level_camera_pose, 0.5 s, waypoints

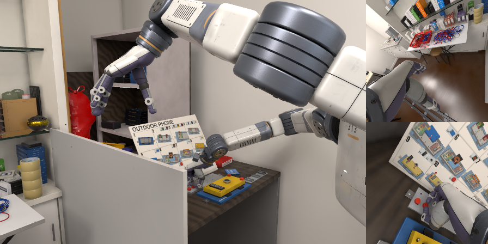R 40 486 1113, -1 100 0, -73 -1 68, 3, tips 17 33 107, 18 58 109, 6 44 65, -10 42 58, -22 41 53. L -128 86 623, 0 100 0, 100 0 1, 96, tips 15 12 123, 21 -106 124, 4 -106 125, -13 -107 122, -28 -104 102. Base. Camera 1311, 0 18 98, 100 1 0
R510622528499600500427499568003t500500500i500500500m500500500r500500500l500500500 L468522406500600500600500501096t500500500i500500500m500500500r500500500l500500500 B500500500

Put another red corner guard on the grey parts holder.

R511619528499600500427500568014t500492500i499510499m500500502r500500501
